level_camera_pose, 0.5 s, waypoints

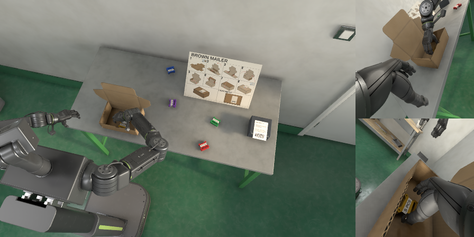R -383 1424 617, -5 100 1, -95 -5 32, 64, tips 13 1 105, 18 77 106, 3 78 106, -10 78 103, -23 79 90. L -628 1304 578, 8 100 6, -75 10 -66, 67, tips 13 1 104, 18 -79 105, 4 -79 105, -11 -80 102, -23 -80 90. Base. Camera 2237, -2 91 41, 100 3 0
R404856404495600501405495532064t500500500i500500500m500500500r500500500l500500500 L343826395508600506425510434067t500500500i500500500m500500500r500500500l500500500 B500500500

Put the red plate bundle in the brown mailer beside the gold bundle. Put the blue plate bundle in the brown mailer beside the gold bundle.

R414821402492600506414490551064m500501500r500499500 L345806405517598512426521436068t500501500l501499499
